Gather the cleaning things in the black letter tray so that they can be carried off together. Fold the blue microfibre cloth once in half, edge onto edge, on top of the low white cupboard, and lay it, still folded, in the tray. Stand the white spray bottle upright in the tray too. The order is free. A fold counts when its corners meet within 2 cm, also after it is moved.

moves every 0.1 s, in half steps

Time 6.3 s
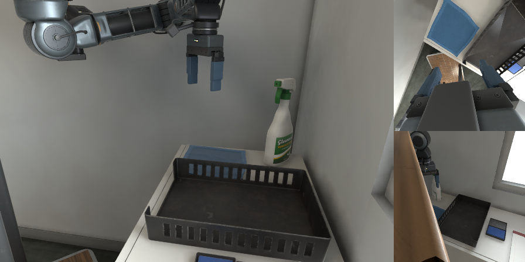C521 R504541436499600500558501418094e474493520

R499498499500500500492
R496508499500506500500
R493524496500516500482
R490540493500526500500
R489550492500532500474
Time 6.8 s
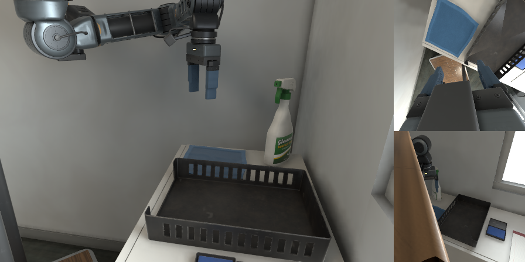C521 R503548435499600500545501411078e475497520

R487556493500534500500
R486556492500534497481
R486556492500534497500
R486554492500534500487
R487554493500534500500
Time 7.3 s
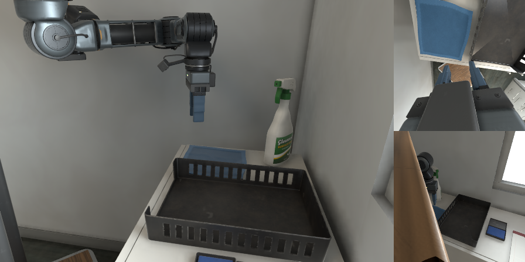C521 R500562434500600500518500402046e476507520

R489554492500534500487
R487556490500534500500
R486556492500534500492
R489548494500530500500
R491538494500524500500
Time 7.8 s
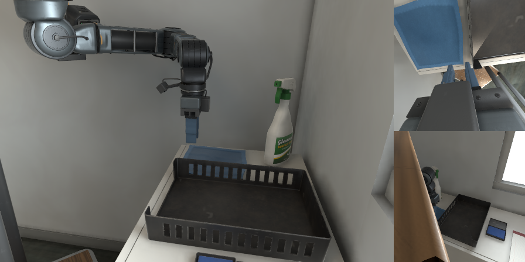C521 R497579432499600500484500401028e476516519

R493524496500516497500
hold
R497500500500500500500
hold
hold
hold
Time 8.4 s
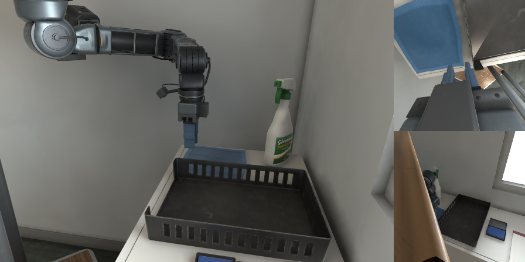C521 R496582431500600500479500402028e476518519

R499494499
hold
R499494499
hold
hold
R497498500
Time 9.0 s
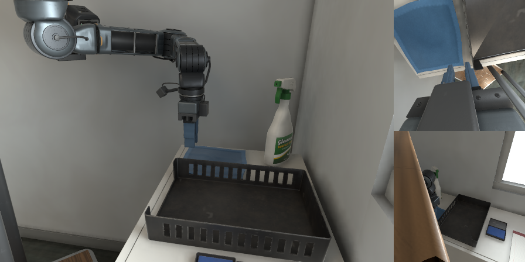C521 R496581431500600500480500402028e476518518

R506506497
R518520496
R535540493
R549554490
R547562490
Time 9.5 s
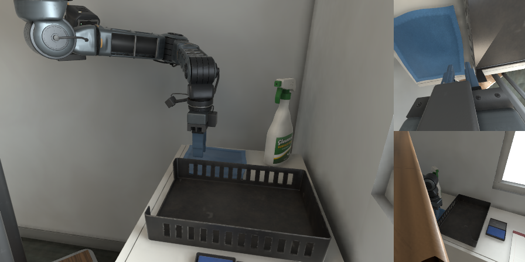C521 R503590430500600500479500402028e478522515

R532560493
R517552494
R506542497
R500526500
R499514501
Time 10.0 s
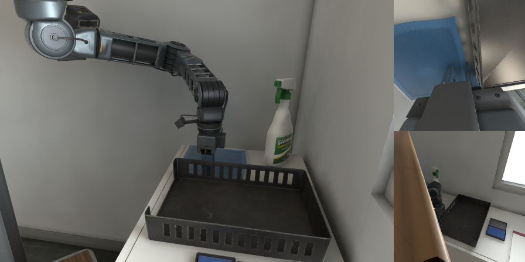C521 R508603429500600500479500402028e479529512

R499504501
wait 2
R497502500
R497500500
R497500500500502500490
R499502501500502500490
R499500504500500500490
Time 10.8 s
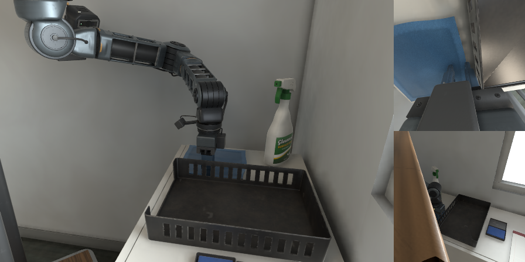C521 R508603429500600500479500402025e479529512

R500500506
R499502504500500500490
R499502504500500500491
R500500506500500500491
R499502504
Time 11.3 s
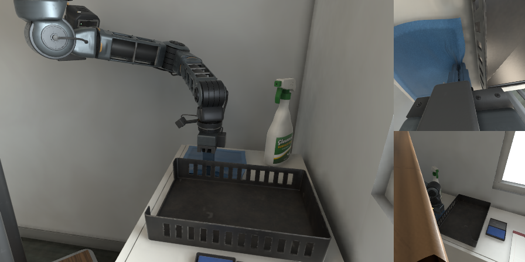C521 R509603430500600500479500402007e478528513

R499502504500500500495
R499500504
R499502504
hold
hold
hold
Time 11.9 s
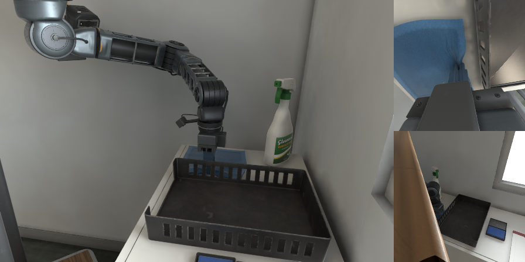C521 R509603431500600500479500402004e478528514

Re494524500
Re484552504
Re479570502
Re476578496
R499500501e474578492
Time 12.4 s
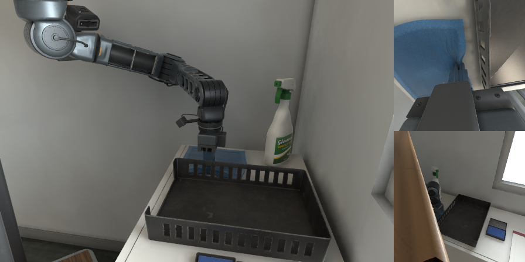C521 R509603431500600500478500402004e474542514

Re474574489
R499502501e473572485
Re474570480
Re473568476
Re472568472
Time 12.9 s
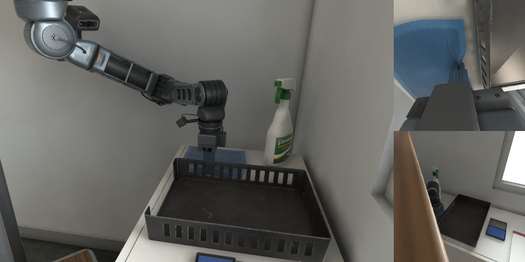C521 R509603431500600500478500402004e467560509

R499502501501498499500e479548479
Re490520490
hold
hold
hold
